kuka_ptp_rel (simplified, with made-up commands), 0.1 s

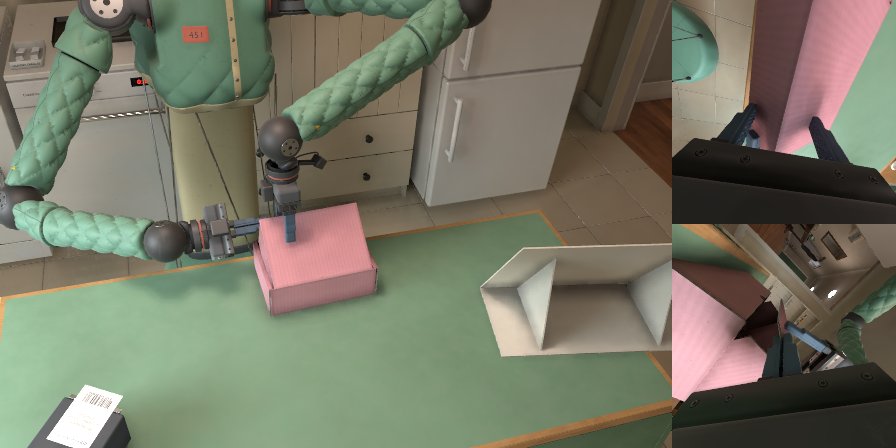R joints 31 36 -41 109 122 -46 -31, 696 -2 132, 0 100 0, -81 0 59, 2. L joints 108 30 -116 110 93 -68 -13, 727 42 143, 10 0 -99, 99 -1 10, 74. Torso joints 721. Base. Camera 1786 -204 1092, -72 24 -66, 30 95 3

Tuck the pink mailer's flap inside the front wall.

R: PTP_REL {A1 0.27, A2 0.36, A3 -0.53, A4 0.16, A5 0.58, A6 0.50, A7 1.54}
R: GRIP(0.1)
L: PTP_REL {A1 -0.11, A2 0.00, A3 0.16, A4 -0.27, A5 0.82, A6 -0.32, A7 -0.54}
L: GRIP(82.4)
